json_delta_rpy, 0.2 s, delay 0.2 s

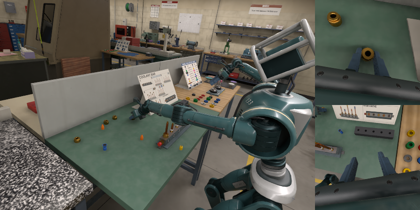R 400 -405 264, 58 21 -79, 35 -94 1, 50. L 758 49 16, 70 -12 -71, -18 -98 -1, 29. Base. Camera 116 833 586, 46 -78 -42, -83 -54 10

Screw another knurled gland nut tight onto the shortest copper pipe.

{"left": {"position": {"x": -22.0, "y": -0.8, "z": 29.6}, "rotation": {"roll": 0.0, "pitch": 0.0, "yaw": 1.5}, "grip": 0.00}}
